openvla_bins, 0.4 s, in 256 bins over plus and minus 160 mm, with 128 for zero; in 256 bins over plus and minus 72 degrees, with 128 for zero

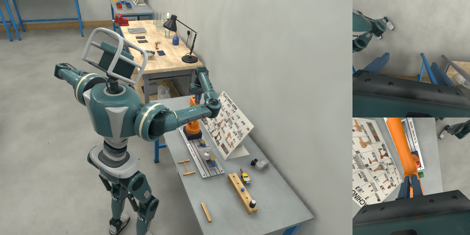R 137 -106 1546, -6 78 62, -97 9 -20, 8. L -427 -63 1699, -4 78 62, -16 -62 77, 110. Base. Camera 1956, 5 -78 -62

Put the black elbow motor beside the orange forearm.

128 116 113 128 128 128 53 128 128 128 128 128 128 255 128 128 128
